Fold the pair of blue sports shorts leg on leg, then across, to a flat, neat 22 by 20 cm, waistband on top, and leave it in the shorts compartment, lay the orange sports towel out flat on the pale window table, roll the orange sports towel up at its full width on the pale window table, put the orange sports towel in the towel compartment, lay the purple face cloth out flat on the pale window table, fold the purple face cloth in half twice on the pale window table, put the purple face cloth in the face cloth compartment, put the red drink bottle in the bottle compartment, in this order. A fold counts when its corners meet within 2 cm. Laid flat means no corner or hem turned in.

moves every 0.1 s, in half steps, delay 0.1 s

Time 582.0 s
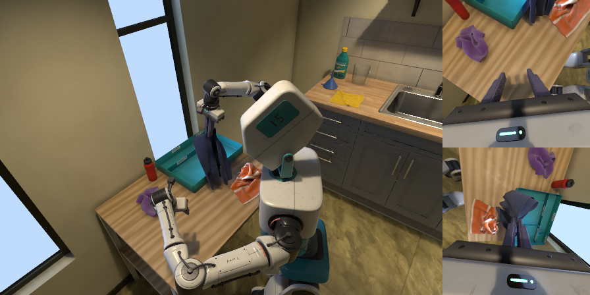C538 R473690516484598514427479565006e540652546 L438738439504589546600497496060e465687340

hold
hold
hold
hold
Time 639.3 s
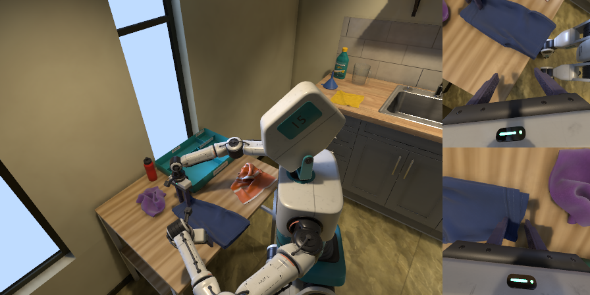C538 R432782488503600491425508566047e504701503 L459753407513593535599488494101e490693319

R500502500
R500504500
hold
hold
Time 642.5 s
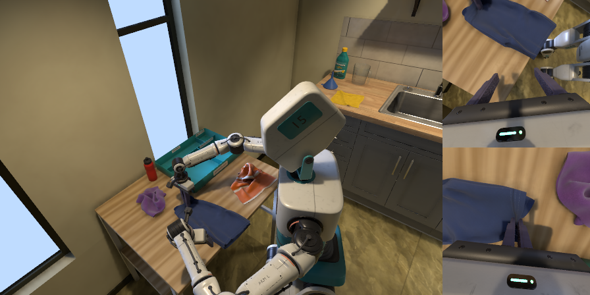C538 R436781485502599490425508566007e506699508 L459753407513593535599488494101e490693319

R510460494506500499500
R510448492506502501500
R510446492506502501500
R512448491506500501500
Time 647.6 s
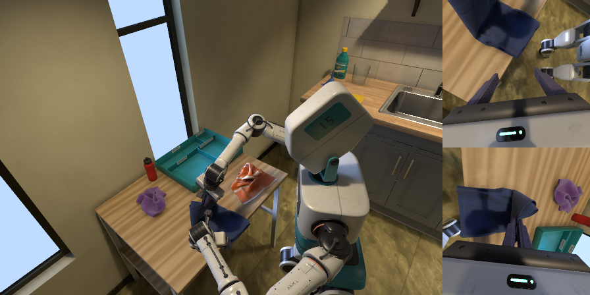C538 R464749459475594523429466562006e528669501 L479753402513593535599488495101e509692315

R470500507 B485500500
R472500506 B485500500
R474498504 B486500500
R474498504 B487500500
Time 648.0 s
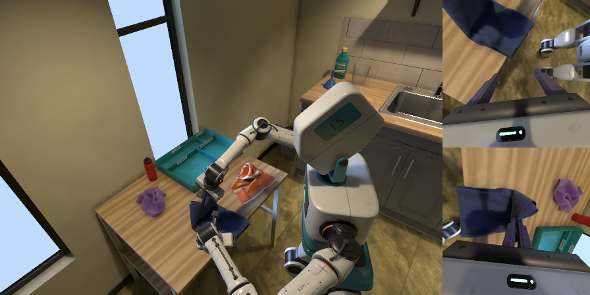C538 R464749459475594523429466562006e533672497 L486753401513593535599488495101e515692313

R476500505 B489500499
R481500504 B490500499
R483500504 B491500500
R485500505 B492500501
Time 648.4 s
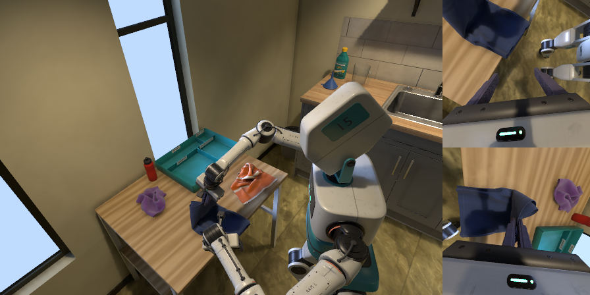C538 R464749460475594523429466562006e537673493 L490753400513593535599488494101e520692312

R487500503 B494500500
R489500502 B495500500
R494500501
B499500500
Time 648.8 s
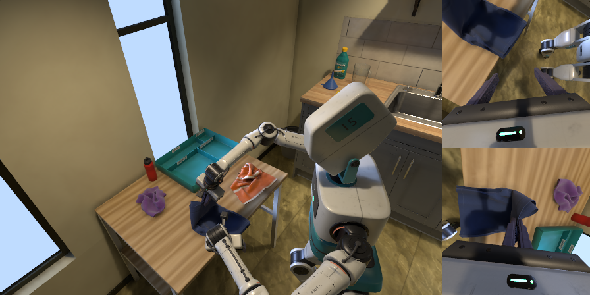C538 R464749460474594522429466562006e539675491 L493753399513593535599488494101e523692311

hold
hold
hold
hold
R515504487505500505500
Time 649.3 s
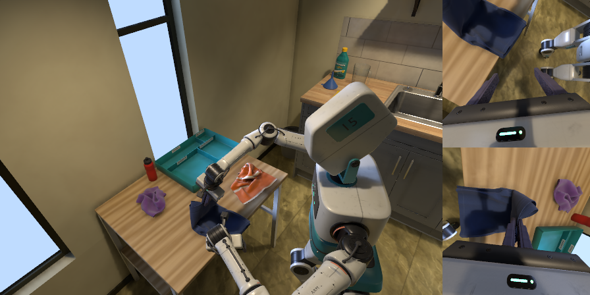C538 R464749459474594523429466562006e539675491 L493753399513593535599488494101e524692311

R528508476508500510500
R533510471510500510500
R531512472510500510500
R531514474510500510500
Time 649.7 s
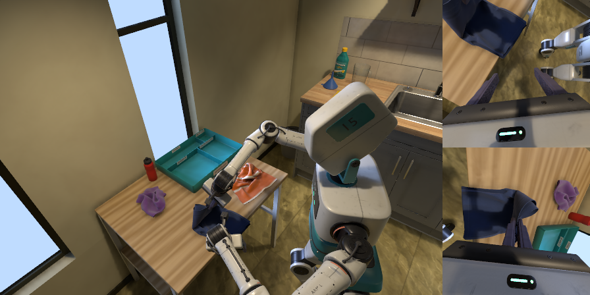C538 R470751454468590528432457560006e540672490 L493753399513593535599488494101e524692311

R528516476510502510500
R528516476510502510500
R528518476510500510500
R526522475510500509500
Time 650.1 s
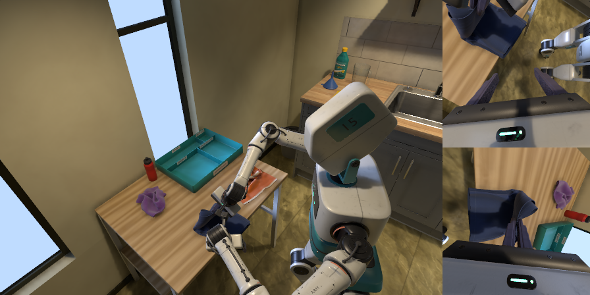C538 R476754449460585535437447556006e540671486 L493753399513593535599488494101e524692311

R526526477508500508500
R525530479508500510500
R523530481510500510500
R521532480510500510500
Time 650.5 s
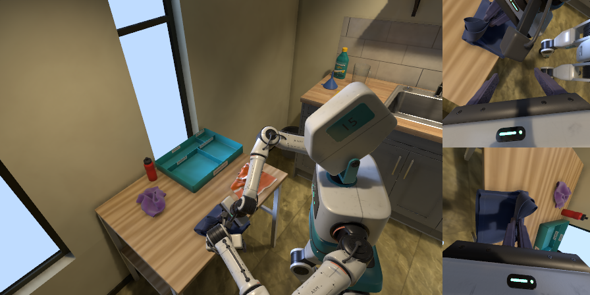C538 R482760444454579541441439552006e539672479 L493753399513593535599488494101e524692311

R521534482508500510500e493526468
R520534484508500510500e491540477
R516534485510500510500e490552479
R516536485510500510500e491558475
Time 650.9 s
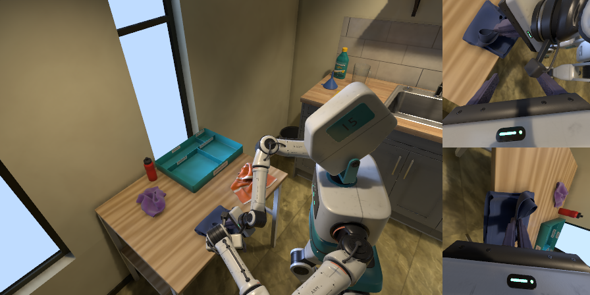C538 R486768440448572546446431548006e537678472 L493753399513593535599488494101e524692311

R513536487508500508500e494554480
R515528487507496504500e498534483
Re500518473
hold
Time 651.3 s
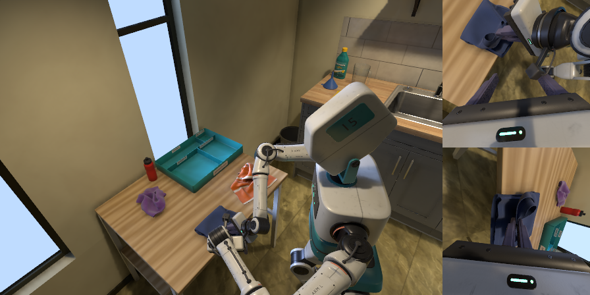C538 R487773438447571546450430550006e536687471 L494755398513593535599489493102e524693311

hold
hold
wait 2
L494498482
L491506457
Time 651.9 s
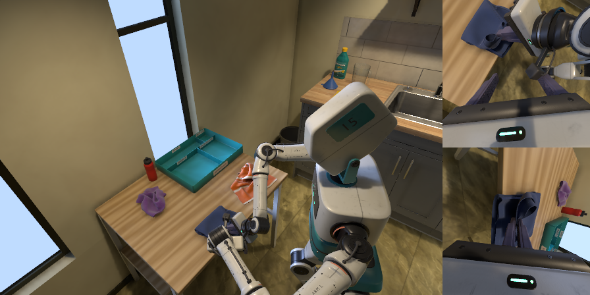C538 R488773438448572546449431551006e536688472 L494754398512593535599490493102e524693310

L481508442
L468504441
L463500448
R500498502503498503500 L459500458500502500500
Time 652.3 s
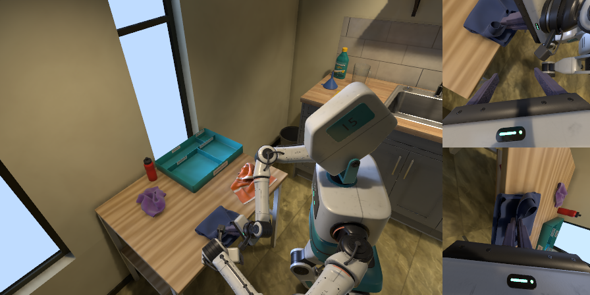C538 R488774438445568549449427545006e536689468 L488755386513593536599488494101e528694305

L458500468503510503500
L464496477507520506500
L467492482510524509500
L471490483510526509500
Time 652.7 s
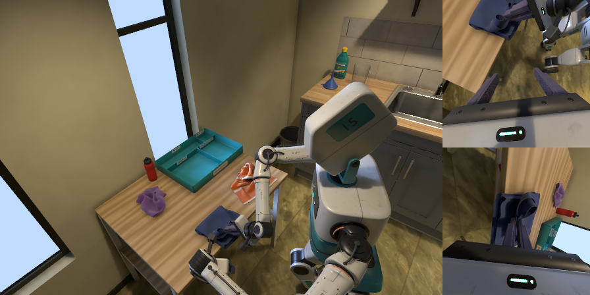C538 R488774438444567549450426544006e536688468 L480755380514591538598492483101e528695306

L475486486510526509500e492496506
L478486491510522509500e495494505
L487490495507514506500
hold
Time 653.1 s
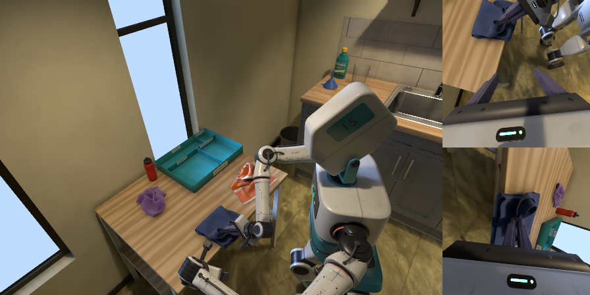C538 R488774438444567549450426544006e536688468 L475752377516589542594499467101e527695307

hold
hold
R500506500503502503500e499516494
R500510498505502505500e499526494
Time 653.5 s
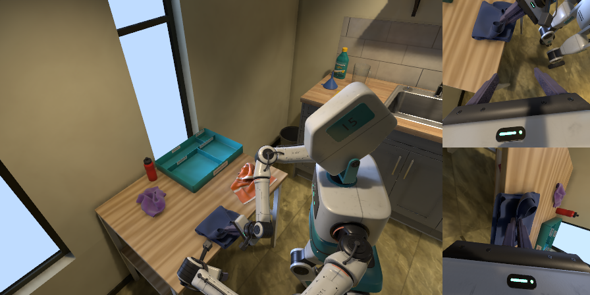C538 R488774438444566550450425544006e536688468 L475752377516589543594500465101e527695307

R503512497504500507500e500526492
R503510497504500507500e500522490
R502506499e500516492
R500502500502500500500
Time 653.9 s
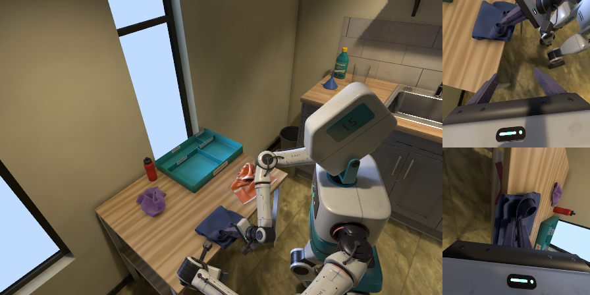C538 R489776437441562552454422542006e536694466 L474752377516589543594500465101e527695307

hold
hold
R500500500500500500520
hold
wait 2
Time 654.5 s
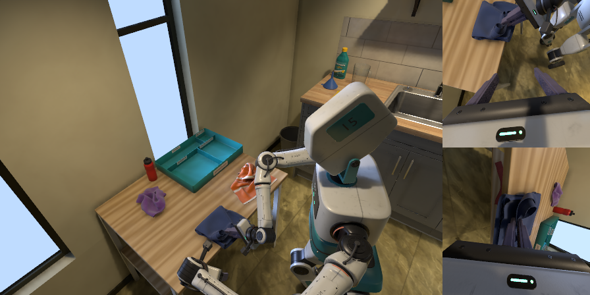C538 R489776437441562552454421541006e536695465 L475752377516589543594500465101e527695307

hold
hold
hold
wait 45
R510496492
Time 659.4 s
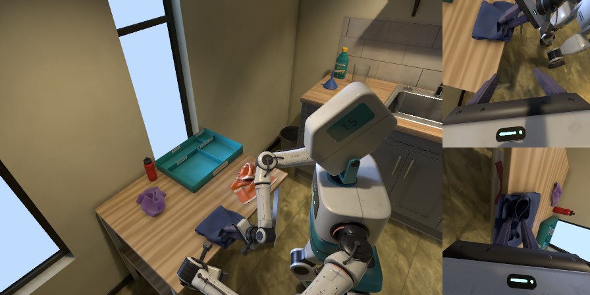C538 R489776437441562552454421541026e536695465 L475752377516589543594500465101e527695307

R518492484
R521490482
R518488484e499506494
R518488486e500514498
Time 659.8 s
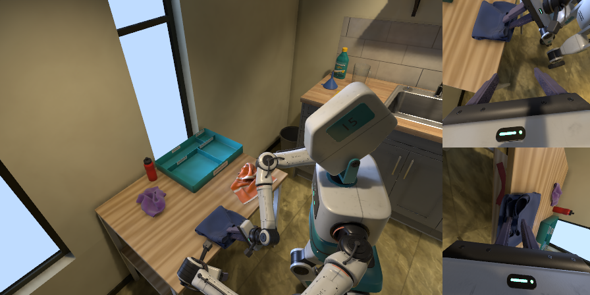C538 R492774434441562552454421541026e536694464 L475752377516589543594500465101e527695307

R520488486e500514500
R521486488e500508498
R521486488e500510498
R519486488e500508498
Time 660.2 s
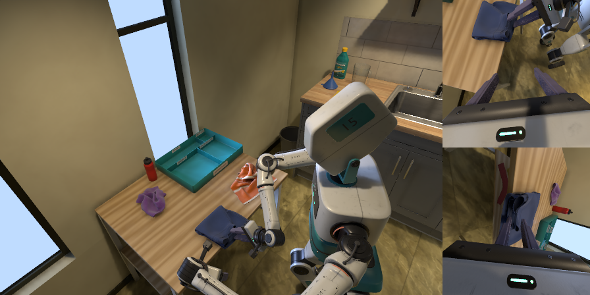C538 R497771431441562552454421541026e536697464 L474752377516589543594500465101e527695307

R521484490e500510498
R520482492e500504498
R520484494
hold
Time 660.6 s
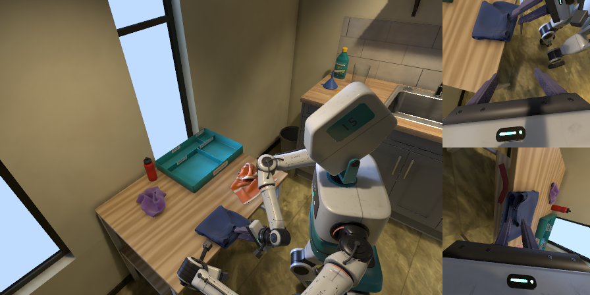C538 R501768429441562552454421541026e536698464 L475752377516589543594500465101e527695307

R502496499
hold
hold
R505500503 L500500500502506511500
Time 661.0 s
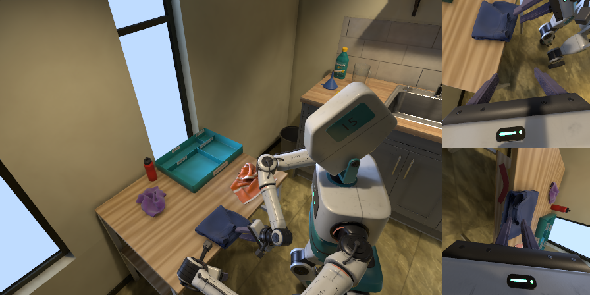C538 R502767429441562552454421541026e536698463 L475752377516589543594500465101e527695307

R511500507500496500503 L502500500503514521503
R510498509 L504502501504518526500
R510498510500496500504 L503502505504518526500
R510498510500496500500 L504504507505516524500
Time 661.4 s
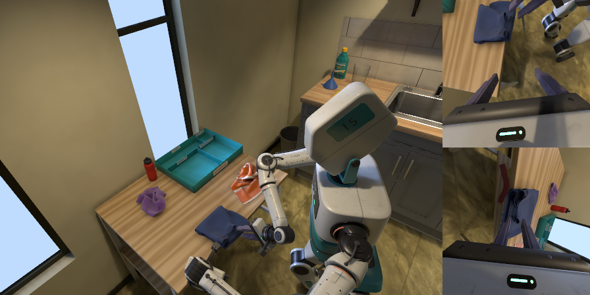C538 R504767430440562551453421540030e536697465 L475752377507590544588515455104e530695304

R508498510502496500500e499484506 L506504508505516524500
R507498512502496500500 L506504508505516524500
R509498512500496500503 L508504508507516524500
R507498514500496500500e499488514 L509506512507516524503
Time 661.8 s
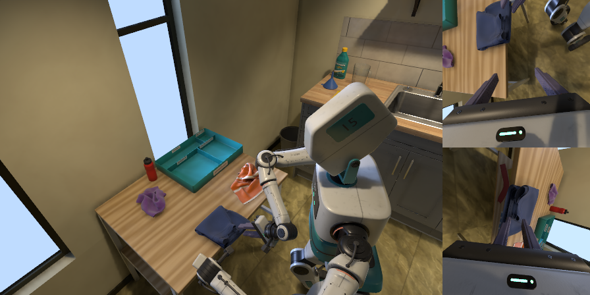C538 R506766433438561549452421538033e536695467 L476753379496588547577533446104e535696299

R507500514500496500500e500482508 L509506512505516524500e522498483
R507500514 L511506513505516524500e522498485
R507498514500498500504 L511508515505516524504
R507500514500496500500e500486510 L513510515505518524500
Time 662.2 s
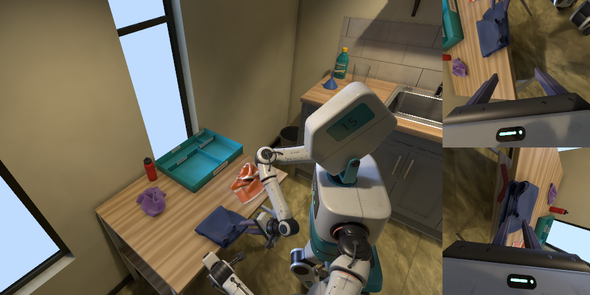C538 R508766436437561547451421537038e535692469 L479754382486584552562548439108e541697294

R507500516500496500500e500480508 L512508517505518524500
R507498516500496500500 L512508517505516524500
R507500516500496500503 L512510517505516524500
R506500518500496500500 L514512520507516524500
